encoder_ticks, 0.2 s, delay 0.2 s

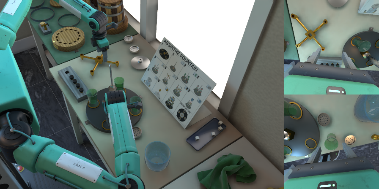R joints 86 55 -89 129 -94 89 -105, 439 -214 119, 0 0 -100, 0 -100 0, 74. L joints 118 44 -120 110 105 -74 59, 545 218 172, 0 0 -100, 0 -100 0, 74. Torso joints 589. Base. Camera 197 -875 1174, 31 57 -76, 89 -46 1
3029,2672,1033,3519,984,3065,849,74,3387,2547,678,3305,3243,1209,2720,74,589,0,0,2048

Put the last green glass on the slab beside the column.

3024,2671,1031,3518,979,3062,849,80,3387,2547,678,3305,3243,1209,2720,74,589,0,0,2048
